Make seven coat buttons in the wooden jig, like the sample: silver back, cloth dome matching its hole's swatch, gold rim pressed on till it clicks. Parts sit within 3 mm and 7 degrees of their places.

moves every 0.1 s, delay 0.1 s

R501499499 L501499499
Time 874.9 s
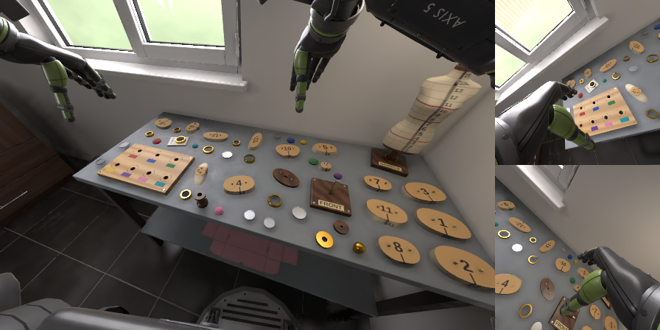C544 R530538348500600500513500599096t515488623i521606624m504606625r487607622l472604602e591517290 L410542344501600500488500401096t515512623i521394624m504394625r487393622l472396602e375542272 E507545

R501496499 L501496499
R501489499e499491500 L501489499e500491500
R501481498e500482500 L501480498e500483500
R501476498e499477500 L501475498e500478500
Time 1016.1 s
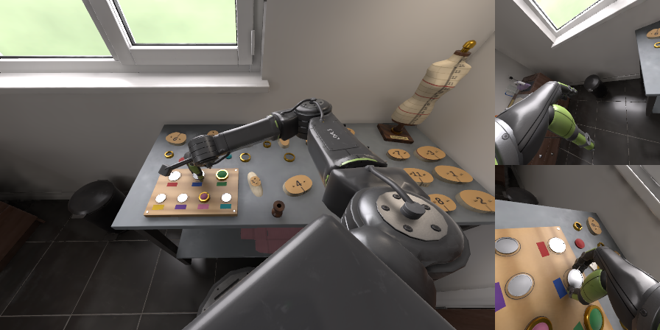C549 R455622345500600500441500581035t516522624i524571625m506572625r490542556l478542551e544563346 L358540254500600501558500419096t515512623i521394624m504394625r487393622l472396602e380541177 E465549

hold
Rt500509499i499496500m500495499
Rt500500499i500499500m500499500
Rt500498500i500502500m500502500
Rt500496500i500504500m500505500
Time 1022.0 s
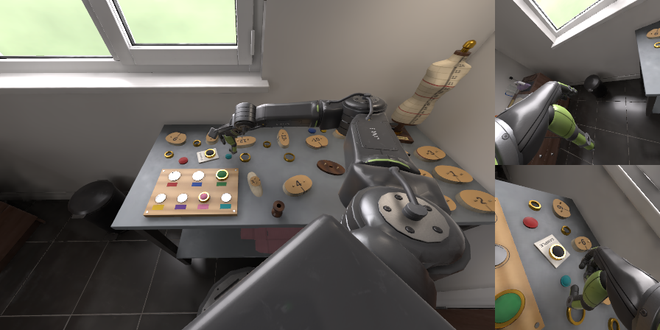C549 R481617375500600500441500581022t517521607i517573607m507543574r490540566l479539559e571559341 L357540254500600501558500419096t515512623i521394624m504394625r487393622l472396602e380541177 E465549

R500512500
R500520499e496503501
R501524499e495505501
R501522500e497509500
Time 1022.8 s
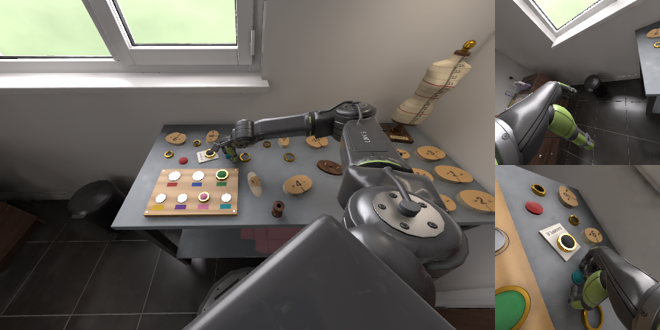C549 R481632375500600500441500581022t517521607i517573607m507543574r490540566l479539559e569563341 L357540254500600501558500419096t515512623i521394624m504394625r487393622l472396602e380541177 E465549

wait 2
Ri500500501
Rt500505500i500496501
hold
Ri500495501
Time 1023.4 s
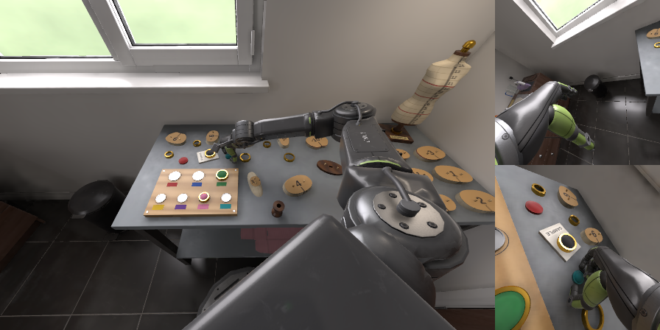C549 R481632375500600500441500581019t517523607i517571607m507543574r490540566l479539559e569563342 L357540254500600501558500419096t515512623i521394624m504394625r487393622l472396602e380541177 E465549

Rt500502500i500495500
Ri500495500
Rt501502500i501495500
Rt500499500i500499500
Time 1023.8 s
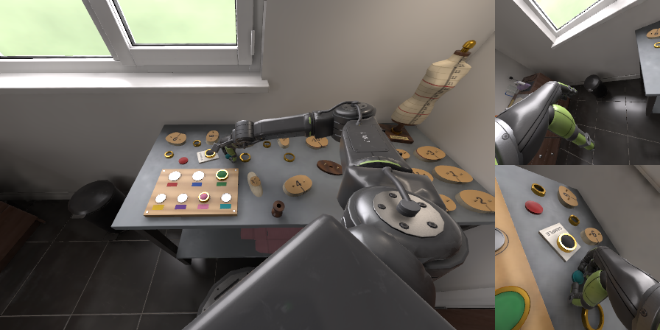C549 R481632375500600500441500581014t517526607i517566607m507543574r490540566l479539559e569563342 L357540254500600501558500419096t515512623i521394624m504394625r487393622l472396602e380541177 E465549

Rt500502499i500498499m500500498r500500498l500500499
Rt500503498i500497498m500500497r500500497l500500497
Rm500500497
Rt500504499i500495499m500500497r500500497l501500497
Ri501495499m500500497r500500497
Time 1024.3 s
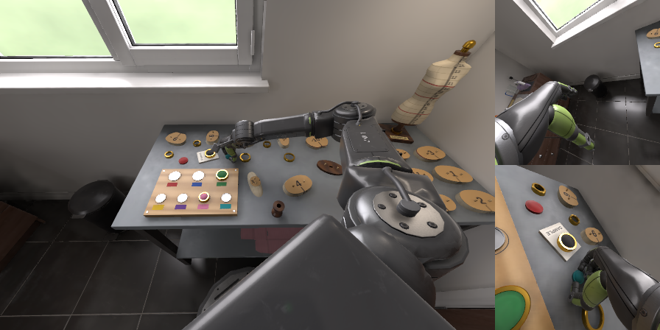C549 R481632375500600500441500581013t517527606i518566607m507543571r490540563l479540557e569563342 L357540254500600501558500419096t515512623i521394624m504394625r487393622l472396602e380541177 E465549

Rm500500497l500500498
R501499499m500500497r500500497l500500498
R501494499
R501487499500499500500m500500497r500501497l500501498
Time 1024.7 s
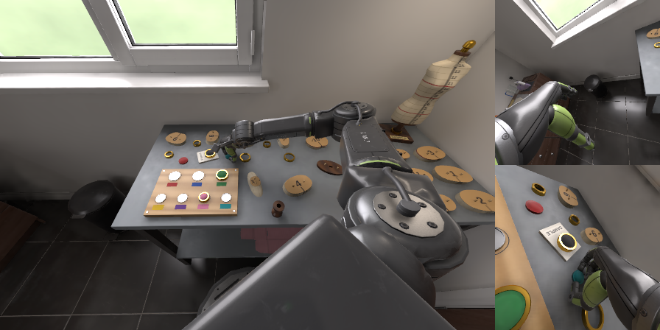C549 R481632375500600499441500581012t517527606i518566607m507543567r490540560l479540554e569563342 L357540254500600501558500419096t515512623i521394624m504394625r487393622l472396602e380541177 E465549

R501477496501495500500
R501471489501490500500m500500497l500501498
R502472477500486500500m500501498r500501498
R502478465499484500500
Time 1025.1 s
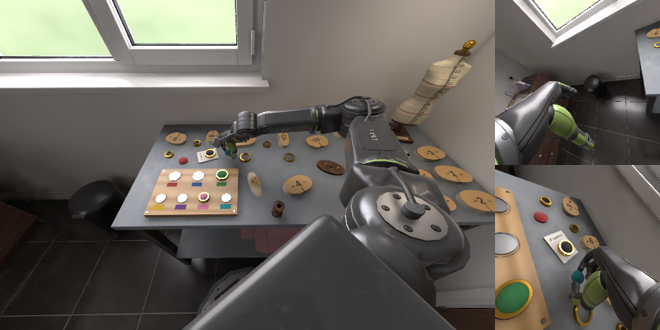C549 R481622372500600501433500574012t517527607i518566607m507544564r490541557l479541552e572560341 L357540254500600501558500419096t515512623i521394624m504394625r487393622l472396602e380541177 E465549

R502486457500483500500
R503494455500483500500m500501499r499502499l500501500
R503498454499483500500
R503499453499483500500
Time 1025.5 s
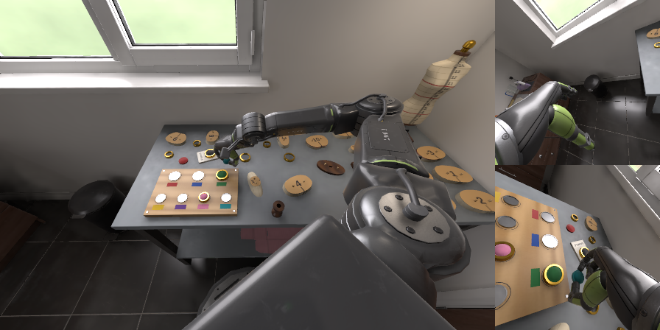C549 R482617353500600501416500555013t517527607i518566607m507545563r490542556l478541551e578557339 L357540254500600501558500419096t515512623i521394624m504394625r487393622l472396602e380541177 E465549

R502500452499483500500
R502501454500483500500e503497499
R502501459500483500500e502497500
R502501466499484500500
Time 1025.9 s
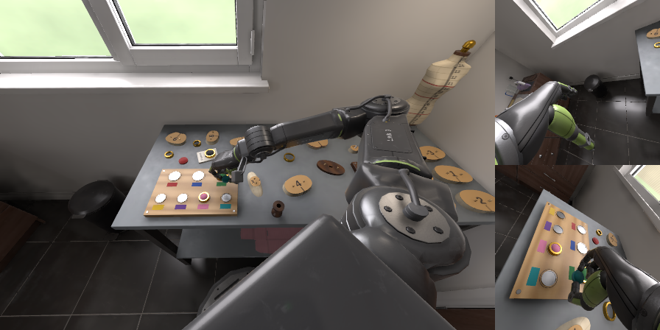C549 R483617333500600501405500531013t517527607i518566607m507545563r490543556l478542551e580557337 L357540254500600501558500419096t515512623i521394624m504394625r487393622l472396602e380541177 E465549

R502502475499488500500
R502502484499493500500
R501501492499497500500
hold
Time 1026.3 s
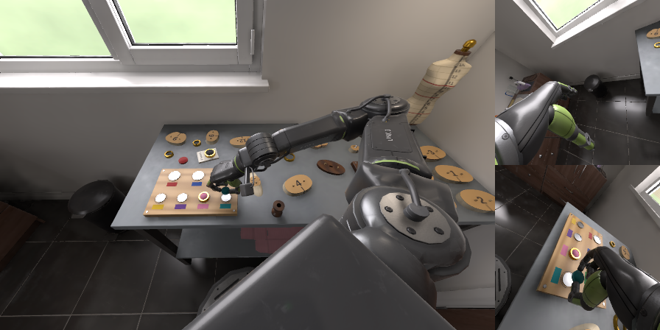C549 R483618323500600500401500516013t517527607i518566607m507545563r490543556l478542551e581557337 L357540254500600501558500419096t515512623i521394624m504394625r487393622l472396602e380541177 E465549

hold
hold
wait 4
R500506501
R500512501
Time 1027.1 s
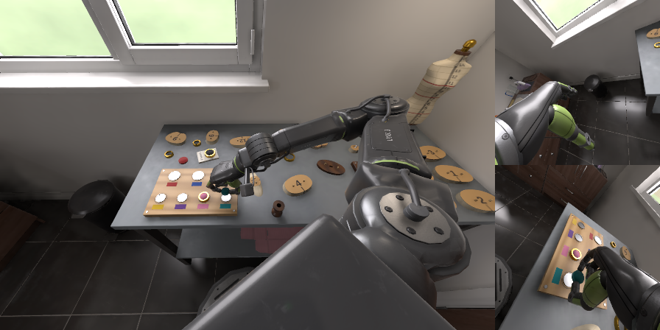C549 R483618323500600500401500516013t517527607i518566607m507545563r490543556l478542551e580557337 L357540254500600501558500419096t515512623i521394624m504394625r487393622l472396602e380541177 E465549

R500514500
R500514499
R500510500
R501505500
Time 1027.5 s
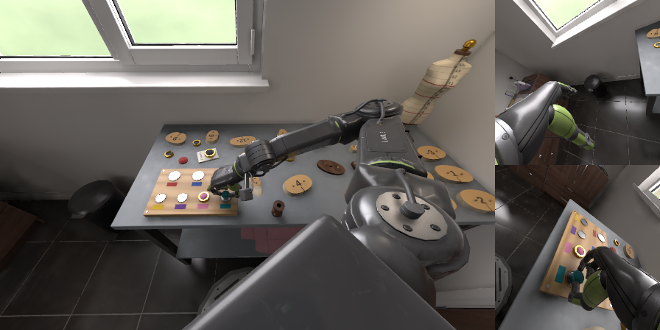C549 R483624323500600499401500516013t517527607i518566607m507545563r490543556l478542551e579560338 L357540254500600501558500419096t515512623i521394624m504394625r487393622l472396602e380541177 E465549

hold
R501500500
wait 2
Rt500502499i500496499
Rt500501500i500499500
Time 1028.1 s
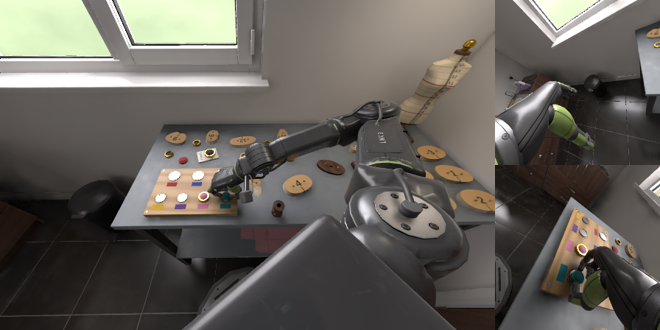C549 R483626323500600500401500516013t517527607i518566607m507545563r490543556l478542551e579561338 L357540254500600501558500419096t515512623i521394624m504394625r487393622l472396602e380541177 E465549

Rt500499500i500501500
Rt500496500i500503500
Rt500494501i500505500
Rt499494500i499506500m500499505r500498504l501498503
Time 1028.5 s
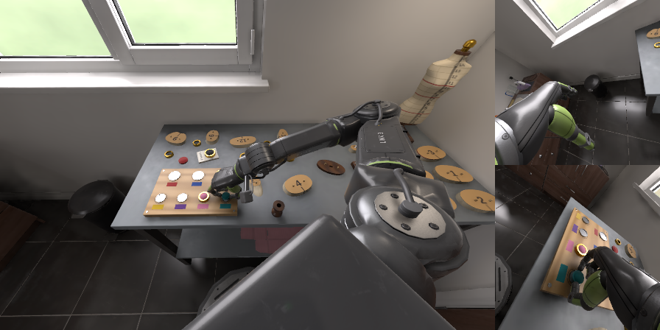C549 R483626323500600500401500516016t517526607i517567608m507545563r490543556l478542551e579561338 L357540254500600501558500419096t515512623i521394624m504394625r487393622l472396602e380541177 E465549

Rm500498507l500499503
Rt499499499m500498507r500498507l501498505
Rm500500506r500500504l500499503
Rt500501500m500500505r500500504l500500503
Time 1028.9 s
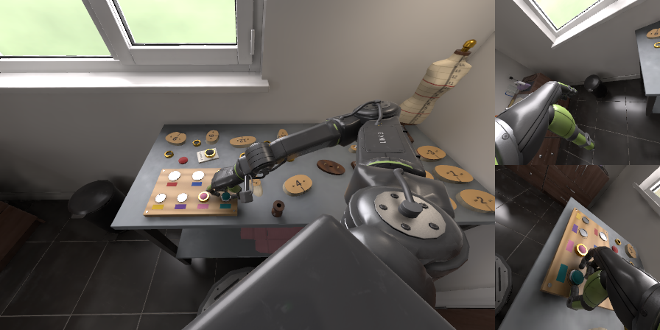C549 R483625323500600500401500516023t516520607i517573608m507543569r490541560l478540555e579561338 L357540254500600501558500419096t515512623i521394624m504394625r487393622l472396602e380541177 E465549

Rl500500502
Rr500500502
R501498500r500500502l501500501
R501493500l501500501
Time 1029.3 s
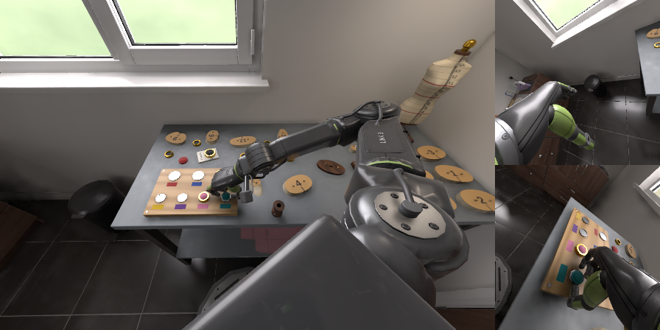C549 R483625323500600500401500516022t516521607i517573608m507543574r490541565l478540558e579561338 L357540254500600501558500419096t515512623i521394624m504394625r487393622l472396602e380541177 E465549

R502487501r500499501
R509483507500505500500l500499501
R518482515500511500500
R528486523500515500500
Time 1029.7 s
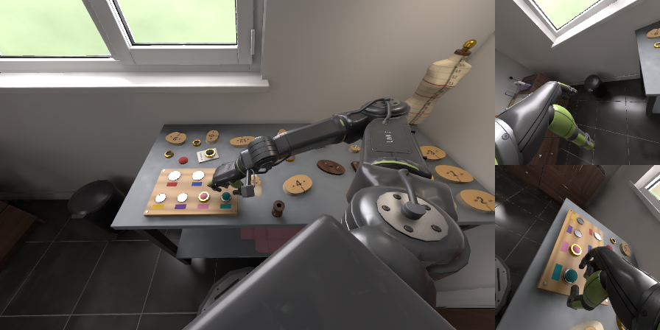C549 R485620325500600500402500522022t516521607i517573608m507543574r490540566l479539559e582558337 L357540254500600501558500419096t515512623i521394624m504394625r487393622l472396602e380541177 E465549

R536493529500518500500
R539498532500519500500
R539499533500518500500
R539499533500518500500
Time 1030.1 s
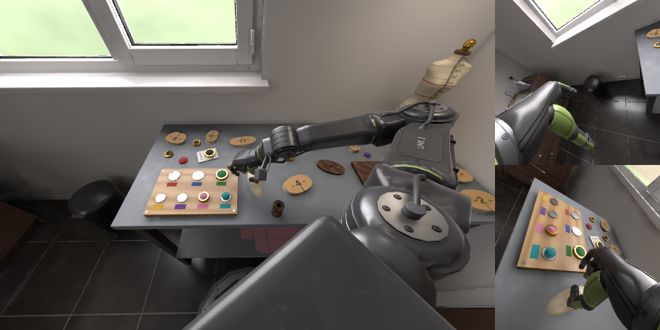C549 R501617338500600500412500547022t516521607i517573608m507543574r490540566l478539559e596555327 L357540254500600501558500419096t515512623i521394624m504394625r487393622l472396602e380541177 E465549

R539500533500519500500
R538500532501519499500
R538499532501519499500
R538499533500518500500
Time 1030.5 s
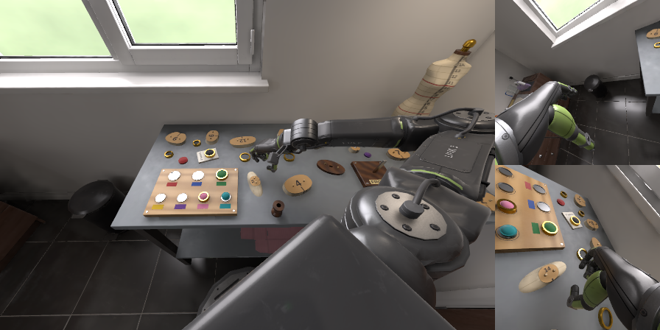C549 R518617353500600500429500570022t516521607i517573608m507543574r490540566l478539559e606553316 L357540254500600501558500419096t515512623i521394624m504394625r487393622l472396602e380541177 E465549

R538500533500518500500
R539500533500519500500
R538499532500519500500
R538499532500518499500
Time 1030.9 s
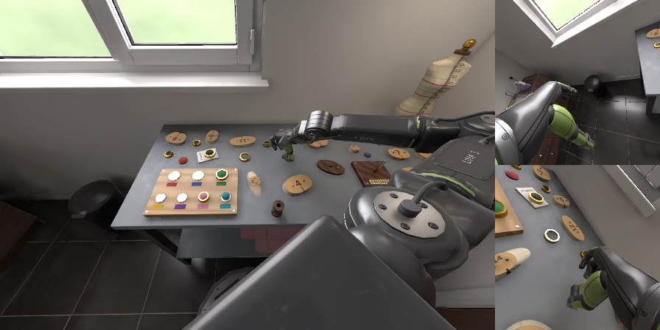C549 R535617368499600500451500587022t516521607i517573608m507543574r490540566l478539559e611551309 L357540254500600501558500419096t515512623i521394624m504394625r487393622l472396602e380541177 E465549

R538500533500518499500
R538500533501519500500
R538499532501519500500
R538499532500518499500
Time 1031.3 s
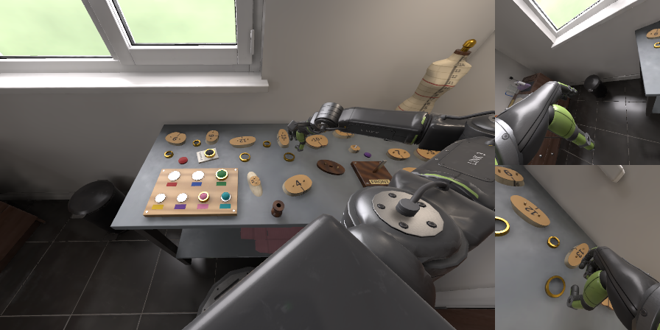C549 R552617382499600500478500598022t516521607i517573608m507543574r490540566l478539559e612550307 L357540254500600501558500419096t515512623i521394624m504394625r487393622l472396602e380541177 E465549

R538500533500518499500
R538499533500519500500
R538499532500519500500
R538499532501519499500
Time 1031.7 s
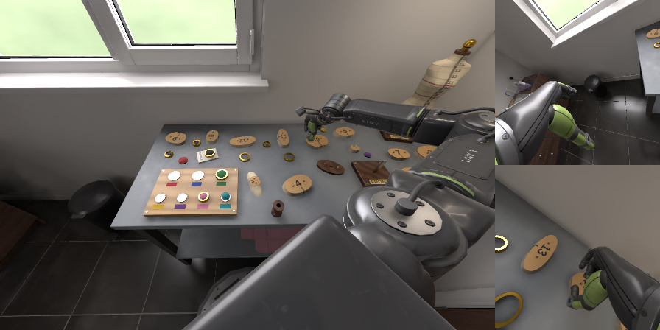C549 R569617396499600499506501600022t516521607i517573608m507543574r490540566l478539559e610551310 L357540254500600501558500419096t515512623i521394624m504394625r487393622l472396602e380541177 E465549

R538499533501519499500
R538500533500518499500
R537502532500518499500e485504521
R533504528501519499500e483503521
